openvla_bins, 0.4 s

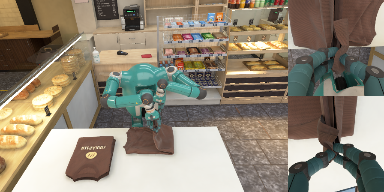R 81 221 1261, 26 86 43, 96 -20 -18, 0, tips 0 -10 145, 12 2 146, -12 2 146. L 90 118 1426, -15 86 49, -99 -15 -4, 0, tips 0 12 145, 12 -3 146, -12 -3 146. Base. Camera 1910, -5 -84 -54

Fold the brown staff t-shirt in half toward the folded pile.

94 155 146 136 133 118 0 128 128 128 128 128 128 128 128 128 94 154 146 128 139 108 0 128 128 128 128 128 128 128 128 128 128 128 128
